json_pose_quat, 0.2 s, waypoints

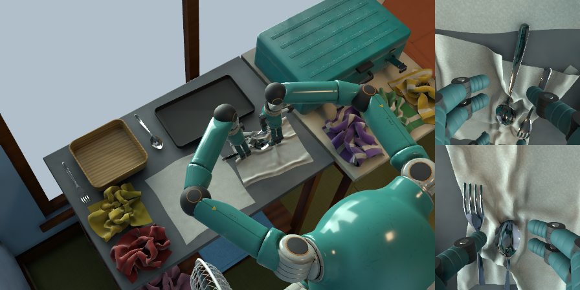R 558 -36 839, -3 1 -100, -100 8 3, 44, tips 0 -32 146, 12 30 146, -12 30 147. L 566 85 840, -7 -25 -97, 100 -4 -6, 41, tips 0 30 146, 12 -28 147, -12 -28 147. Base. Camera -211 707 2466, 43 -29 -85, -53 -85 2
{"right": {"position": [0.558, -0.036, 0.839], "rotation": [0.008, 0.678, -0.735, -0.013], "gripper": 0.044, "thumb": [0.000, -0.032, 0.146], "index": [0.012, 0.030, 0.146], "middle": [-0.012, 0.030, 0.147]}, "left": {"position": [0.566, 0.085, 0.840], "rotation": [0.067, 0.714, 0.688, -0.112], "gripper": 0.041, "thumb": [0.000, 0.030, 0.146], "index": [0.012, -0.028, 0.147], "middle": [-0.012, -0.028, 0.147]}, "base": [0.000, 0.000, 0.000]}

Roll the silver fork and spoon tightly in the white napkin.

{"right": {"position": [0.558, -0.021, 0.830], "rotation": [0.002, 0.659, -0.752, -0.010], "gripper": 0.046, "thumb": [0.000, -0.033, 0.146], "index": [0.012, 0.031, 0.146], "middle": [-0.012, 0.031, 0.147]}, "left": {"position": [0.566, 0.079, 0.827], "rotation": [0.062, 0.725, 0.675, -0.118], "thumb": [0.000, 0.029, 0.146]}}
